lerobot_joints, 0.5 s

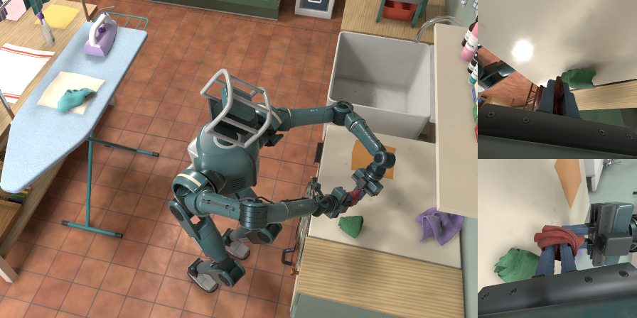R joints 122 3 -127 94 43 0 162, 483 177 954, 29 80 -53, 1 55 84, 11. L joints 90 50 -82 84 119 -89 108, 489 201 931, -15 -49 -86, 95 -31 1, 12. Torso joints 284. Base. Camera 739 -856 2458, -37 49 -79, 79 61 0
{"right_j1.pos": 121.9, "right_j2.pos": 3.0, "right_j3.pos": -127.0, "right_j4.pos": 94.4, "right_j5.pos": 43.4, "right_j6.pos": 0.0, "right_j7.pos": 161.6, "right_grip.pos": 10, "left_j1.pos": 90.4, "left_j2.pos": 50.1, "left_j3.pos": -81.6, "left_j4.pos": 84.3, "left_j5.pos": 119.1, "left_j6.pos": -88.9, "left_j7.pos": 107.9, "left_grip.pos": 11, "t1.pos": 283.7, "forward.pos": 0.0, "left.pos": 0.0, "turn_left.pos": 0.0}

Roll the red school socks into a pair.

{"right_j1.pos": 121.5, "right_j2.pos": 3.0, "right_j3.pos": -126.6, "right_j4.pos": 94.1, "right_j5.pos": 43.2, "right_j6.pos": -0.2, "right_j7.pos": 161.3, "right_grip.pos": 11, "left_j1.pos": 90.4, "left_j2.pos": 50.1, "left_j3.pos": -81.5, "left_j4.pos": 84.6, "left_j5.pos": 119.3, "left_j6.pos": -88.8, "left_j7.pos": 108.0, "left_grip.pos": 6, "t1.pos": 283.8, "forward.pos": 0.0, "left.pos": -0.1, "turn_left.pos": 0.0}
